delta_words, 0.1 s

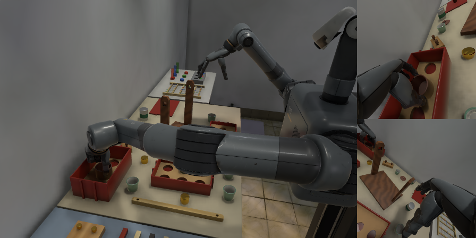R 172 367 1149, 0 100 0, -98 0 18, 96, tips 17 -13 122, 29 106 124, 6 107 125, -18 107 121. L -249 583 733, 0 100 0, 55 0 -84, 33, tips 18 -13 124, 27 -80 125, 6 -45 63, -14 -43 56. Base. Camera 636, 2 46 89, 100 -4 0

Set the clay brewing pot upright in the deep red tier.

R right 0 L up 1 close 1t499501500m500500500r500500500
